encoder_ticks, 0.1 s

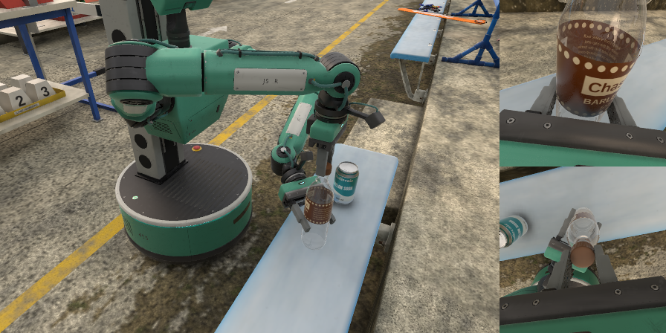R joints -50 143 55 82 122 -86 -143, 650 -278 245, 1 0 -100, -3 -100 0, 32. L joints 93 -6 -111 82 11 -45 102, 659 -285 82, 73 -61 -31, -64 -77 0, 62. Torso joints 160. Camera 795 -908 673, -39 73 -57, 88 47 0
1478,3680,2672,2986,3432,1070,416,32,3104,1976,786,2984,2169,1538,3205,62,160

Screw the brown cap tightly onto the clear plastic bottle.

1472,3679,2670,2991,3427,1078,419,0,3104,1976,786,2984,2169,1538,3205,57,160
